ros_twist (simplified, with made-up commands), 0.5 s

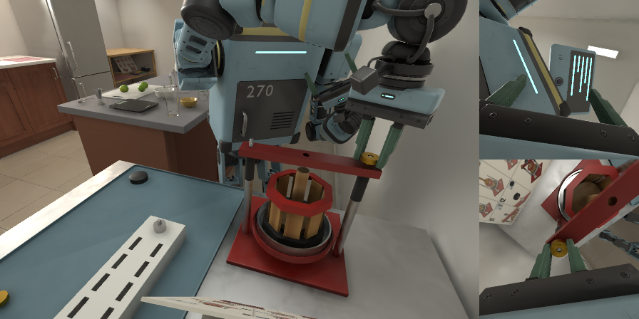R 550 -46 1148, 0 0 -100, -91 -41 0, 27. L 193 113 1234, -18 -58 79, 57 59 56, 110. Base. Camera 803 -381 1337, -81 30 -50, 33 94 3

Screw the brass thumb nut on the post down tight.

right_twist: {linear: {x: 0.000, y: 0.000, z: -0.001}, angular: {x: 0.00, y: 0.00, z: -0.86}}
right_gripper: {position: 0.042}
left_twist: {linear: {x: 0.000, y: 0.000, z: 0.000}, angular: {x: 0.00, y: 0.00, z: 0.00}}
left_gripper: {position: 0.110}
cmd_vel: {linear: {x: 0.000, y: 0.000}, angular: {z: 0.000}}
